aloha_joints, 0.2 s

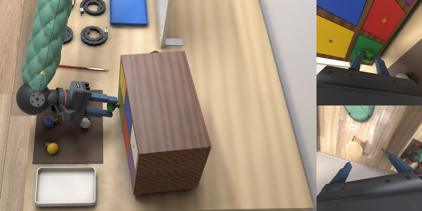R joints 107 27 -85 122 -71 93 -84, 541 49 399, 0 0 -100, 0 100 0, 110. L joints 97 52 -132 101 24 -95 -124, 818 554 72, 44 84 -31, 8 -39 -92, 36. Torso joints 675. Camera 1497 42 1222, -42 43 -80, 61 79 10
[1.698, 0.905, -2.310, 1.767, 0.420, -1.660, -2.157, 0.33, 1.868, 0.468, -1.475, 2.125, -1.232, 1.624, -1.464, 1.00, 0.675]

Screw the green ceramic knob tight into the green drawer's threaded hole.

[1.597, 0.953, -2.160, 1.768, 0.352, -1.691, -1.710, 0.33, 1.867, 0.470, -1.475, 2.125, -1.232, 1.624, -1.465, 1.00, 0.676]
